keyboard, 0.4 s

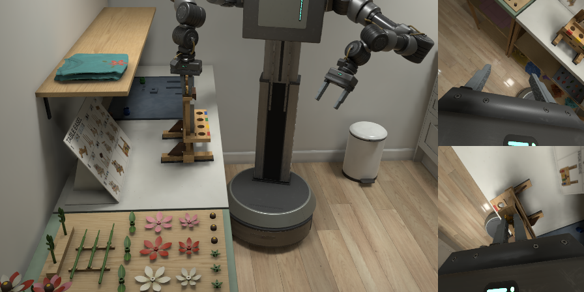R -118 640 1499, 0 100 -1, -98 0 19, 13. L 413 660 1455, -51 78 -36, -58 -1 82, 82. Base. Camera 1734, 0 51 86, 100 -1 0

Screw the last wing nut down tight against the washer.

R> a1 e12 x5
